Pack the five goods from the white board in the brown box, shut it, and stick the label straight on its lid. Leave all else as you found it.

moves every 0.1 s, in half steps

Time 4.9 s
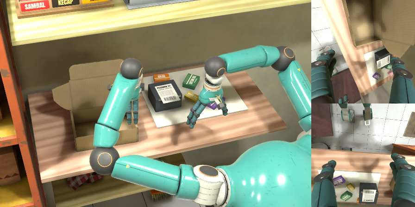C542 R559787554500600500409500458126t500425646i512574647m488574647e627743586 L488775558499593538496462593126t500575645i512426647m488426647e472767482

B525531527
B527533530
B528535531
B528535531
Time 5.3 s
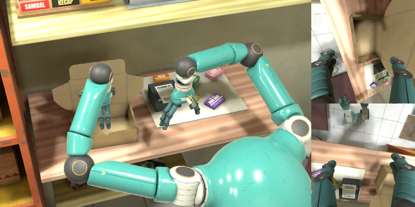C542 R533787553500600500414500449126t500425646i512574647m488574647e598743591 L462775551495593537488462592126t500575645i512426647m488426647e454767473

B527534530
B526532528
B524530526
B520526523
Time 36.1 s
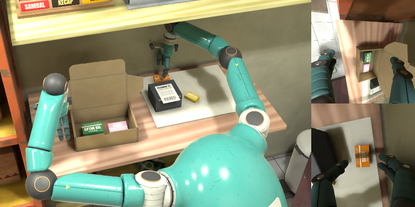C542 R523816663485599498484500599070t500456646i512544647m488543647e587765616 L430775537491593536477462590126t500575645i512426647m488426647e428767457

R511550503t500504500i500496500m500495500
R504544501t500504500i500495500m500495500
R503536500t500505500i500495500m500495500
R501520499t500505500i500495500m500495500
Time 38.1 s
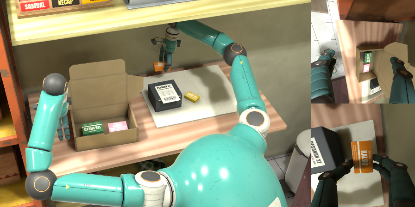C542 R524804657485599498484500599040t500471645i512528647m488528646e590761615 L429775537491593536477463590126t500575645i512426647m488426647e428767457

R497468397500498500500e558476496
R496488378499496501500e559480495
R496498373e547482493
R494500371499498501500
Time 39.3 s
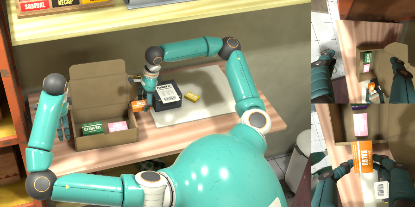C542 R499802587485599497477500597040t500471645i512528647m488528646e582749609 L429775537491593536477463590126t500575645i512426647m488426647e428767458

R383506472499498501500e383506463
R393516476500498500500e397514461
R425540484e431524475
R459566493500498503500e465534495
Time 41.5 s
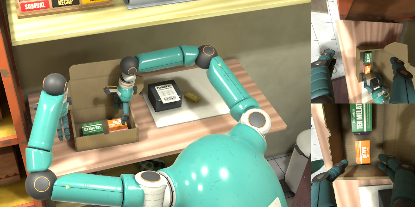C542 R480807582485599496473500596080t500451646i512548648m488548647e561754603 L429775537491593536477462590126t500575645i512426647m488426647e428767458

R575466505501466499500t500484499i500517499e565484526
R602488510500454500500t500490499e590496538
R617496511499446499500e603506539
R622500513499442499500e609512534
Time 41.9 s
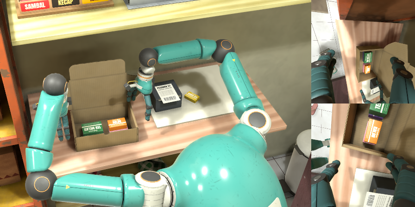C542 R501803584487599492443499582112t500435645i512564647m488564647e579752610 L430775537491593537477462590126t500575645i512426647m488426647e428767458

R614500520499440499500t500499500
R590504543500438497500t500501500
R563504570500438497500t500501500
R526504595500438497500
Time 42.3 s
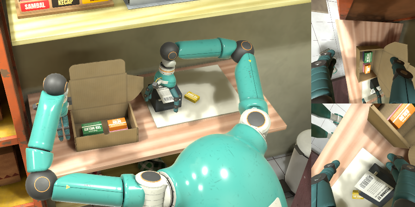C542 R521803593492599486412499548113t500434645i512565647m488564647e598757614 L430775537491593537477462590126t500575645i512426647m488426647e428767457

R497504615500438497500
R482506624501440499500e463514502
R479506624501442499500
R480504617501446499500
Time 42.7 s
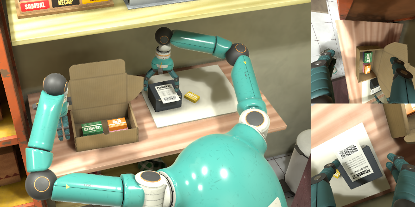C542 R519803619499599484400500504113t500435645i512565647m488564647e591761615 L429775537491593536477462590126t500575645i512426647m488426647e428767457

R483506606501450499500
R486504580503462500500
R490502555503474500500
R494500528503486500500
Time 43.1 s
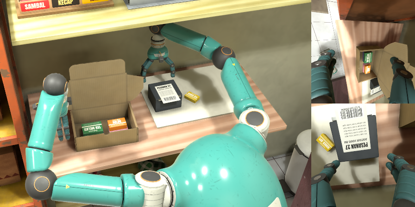C542 R516804637504599484403500475113t500435645i512565647m488564647e578763613 L429775537491593536477462590126t500575645i512426647m488426647e428767458

hold
hold
hold
R518500496504492501500t500504500i500496500m500497500
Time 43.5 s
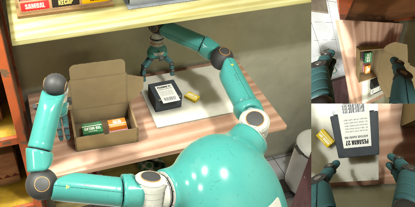C542 R516804638504599485404500473113t500435645i512565647m488564647e577763613 L430775537491593536477462590126t500575645i512426647m488426647e428767458

R543500489508482506500t500512500i500488500m500489500
R571498484513472510500i500488500m500489500
R591498478515462510500t500509500i500488500m500489500e630490507
R602498476517456511500t500505500i500489500m500489500
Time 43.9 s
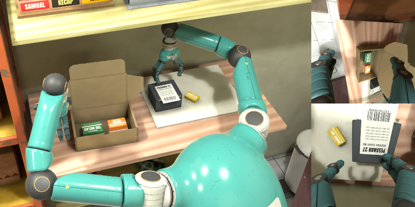C542 R530804635500600495411498454090t500446645i512552647m488553647e599762616 L430775537491593537477462590126t500575645i512426647m488426647e428767457

R608498473518452513500t500504500i500495500m500496500
R604500474517456511500t500505500i500495500m500496500
R589500477514462509500t500502500i500499500m500500499
R567498482511470506500t500500501i500495500m500496500
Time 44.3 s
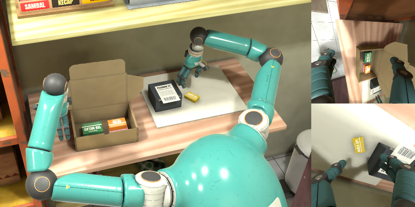C542 R552804630491599507432499427079t500451645i512546647m488547647e628762610 L430775537491593537477462590126t500575645i512426647m488426647e428767457

R544498488507480504500t500501500i500498500m500497500
R523502495503490503500t500505500
Rt500504500i500498500m500498500
Ri500501500m500499500
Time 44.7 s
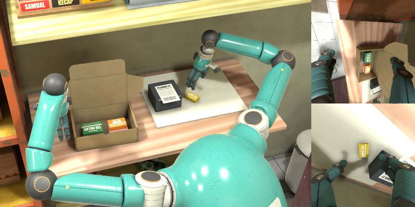C542 R558804629487599510439500421073t500454646i512543647m488544647e637762607 L430775537491593537477462590126t500575645i512426647m488426647e428767457

Rt500501500i500498500m500498500
R499502501t500502500i500497500m500497500
R494522503t500504500i500495500m500495500
R491544506500502500500t500504500i500495500m500495500
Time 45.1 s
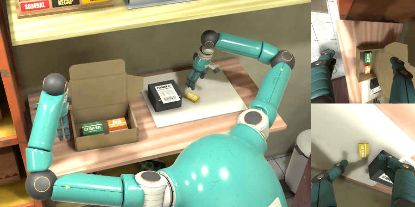C542 R558806629487599510439500421068t500456646i512541647m488541647e636762607 L430775537491593536477462590126t500575645i512426647m488426647e428767458

R487558507500504500500t500505500i500495500m500495500
R487562507t500505500i500495500m500495500
R493558504t500505500i500495500m500495500
R496550501t500505500i500495500m500495500
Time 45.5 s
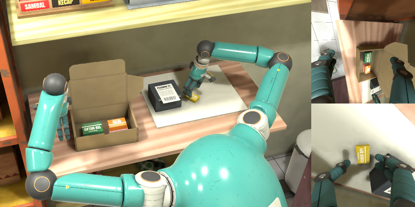C542 R555819630488599510437500422057t500461646i512535647m488536647e635765609 L429775537491593536477462590126t500575645i512426647m488426647e428767458

R499542501t500505500i500495500m500495500e499504501
R500534500t500505500i500495500m500495500
R500518500t500505500i500495500m500495500
Rt500505500i500495500m500495500
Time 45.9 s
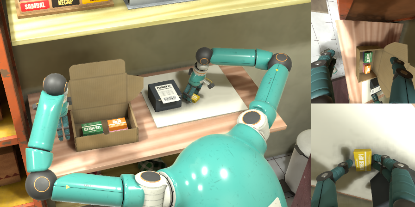C542 R555826631488599510437500422046t500467646i512530647m488530647e635766609 L429775537491593536477462590126t500575645i512426647m488426647e428767458

R500500500t500506500i500495500m500495500
Rt500506500i500495500m500495500
Rt500506500i500495500m500495500
Rt500502500i500499500m500499500
Rt500505498i500497499m500497499
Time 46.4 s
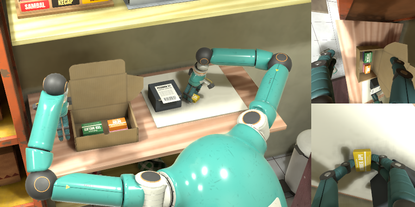C542 R555826631488599510437500422036t500472646i512525647m488526647e635766609 L430775537491593536477462590126t500575645i512426647m488426647e428767458

Rt500508497i500494498m500494498
Rt500510497i500492498m500492498
hold
hold
R500476500 Lt500492500i500509500m500509500
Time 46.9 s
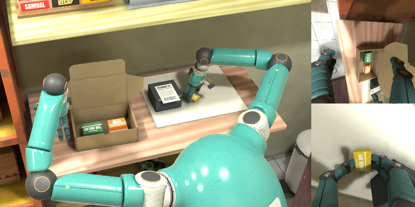C542 R555826631488599510437500422035t500473645i512525647m488525647e635766609 L430775537491593536477462590126t500575645i512426647m488426647e428767458

R500448500 Lt500488500i500512500m500512500
R499422499 Lt500489500i500511500m500511500
R493406496 Lt500491500i500511500m500511500
R475414477499492499500 Lt500493500i500511500m500511500
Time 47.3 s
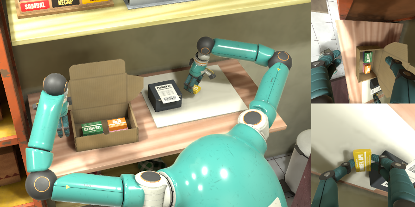C542 R555810630487599510437500422035t500473645i512525647m488525647e634763609 L430775537491593536477462590105t500562646i512440647m488440647e428767458

R452436457499482499500 Lt500494500i500511500m500511500
R430466437500474500500e440484519 Lt500494500i500511500m500511500
R415490421500468500500e426488522 Lt500494500i500511500m500511500
R406500416500466500500e413496523 Lt500493500i500511500m500511500
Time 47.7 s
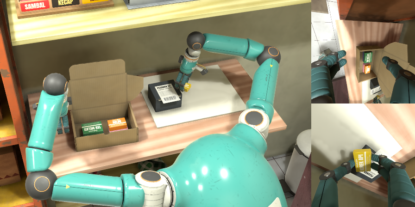C542 R540801617486599508453500412035t500473645i512525647m488525647e621760613 L430775537491593536477462590084t500554646i512454647m488454647e428767457

R406502416500466500500e406498519 Lt500492500i500511500m500511500
R406500416500466500500e402494512 Lt500491500i500512500m500512500
R405500417499464501500e395496505 Lt500491500i500512500m500512500
R400500424499464501500e388500497 Lt500491500i500512500m500512500
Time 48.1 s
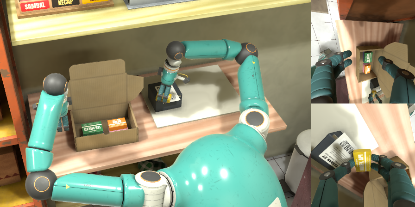C542 R520802598485599504478500402035t500473645i512525647m488525647e598759615 L430775537491593536477463590060t500544646i512467647m488467647e428767458

R395502432499464501500e386502489 Lt500491500i500506500m500506500
R387500445500464500500e383500478 Lt500489500i500505500m500505500
R386502455500466500500e389502469 Lt500488500
R384500462500468503500 Lt500497499i500504499m500504499
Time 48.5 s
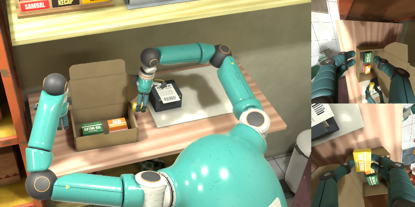C542 R495802585485599499505500400035t500473645i512525647m488525647e572759610 L429775537491593536477463590040t500532646i512475647m488475647e428767458

R391504469500468503500 Lt500489496i500510497m500510497
R418522479501476501500 Lt500496499i500502499m500502499
R448542487501486501500 Lt500489498i500505499m500505499
R476552496501492501500 Lt500501501i500495501m500495501
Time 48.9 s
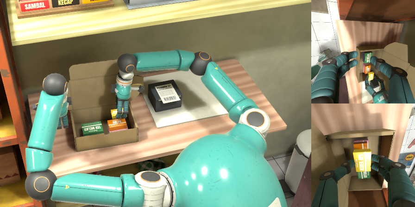C542 R476806580485599496523500403035t500473645i512525647m488525647e555763602 L429775537491593536477463590027t500524644i512480645m488480645e428767458

R494554500 Lt500502501
R500544500 Li500495501m500495501
R500530500e506512506
R500514500e501500501
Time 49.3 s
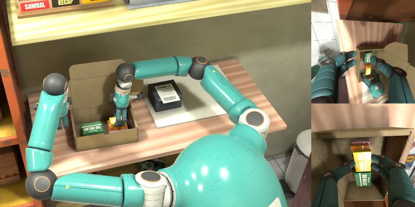C542 R475816580485599497525500403035t500473645i512525647m488525647e554768603 L430775537491593536477462590033t500526645i512476646m488476646e428767458

hold
hold
hold
R500498500t500505499i500496499m500496499
R500496500t500499500i500499500m500499500
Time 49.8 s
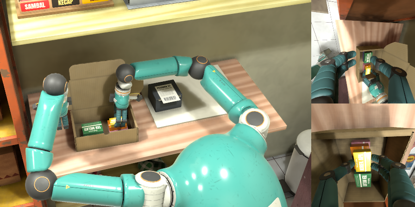C542 R476816580485599497525500403035t500473646i512525647m488525647e555768603 L429775537491593536477462590033t500526645i512476646m488476646e428767458

R499494501t500498500i500502500m500502500
R499492501t500498500i500503500m500503500
R500474500t500497500i500504500m500504500
R504454501499500501500t500493500i500508500m500508500
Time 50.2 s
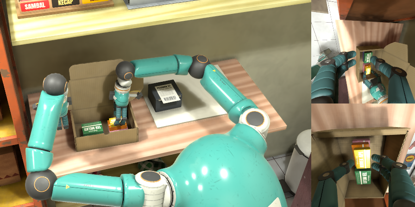C542 R475812580485599496525500403042t500469646i512528647m488528647e554767603 L429775537491593536477462590033t500526645i512476646m488476646e428767458

R521434507498502510500
R544426513498502518500
R578430525498504530500e617478551
R604444532498506541500e665494560
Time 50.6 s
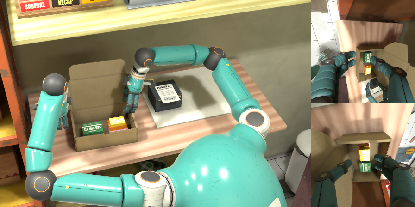C542 R488797584467594496522504402053t500464646i512534647m488534647e569761610 L429775537491593537477462590033t500526645i512476646m488476646e428767458

R614452534497506545500i500501500e682506546
R610454532497504542500
R586466525497504534500
R558476516498502524500
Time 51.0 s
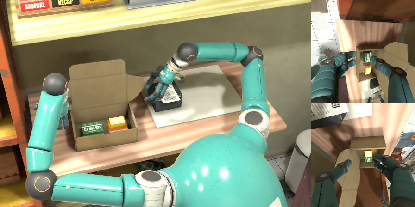C542 R509788590441580497516508402054t500464646i512535647m488534647e607763616 L430775537491593537477462590033t500526645i512476646m488476646e428767457

R528488509
hold
R497502500500500500500
hold
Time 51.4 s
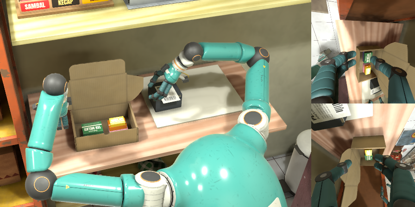C542 R510787590438579497516508402054t500464646i512535647m488534647e613764615 L429775537491593536477462590033t500526645i512476646m488476646e428767457

hold
B499500499
R500500500 B497502490
B493506475
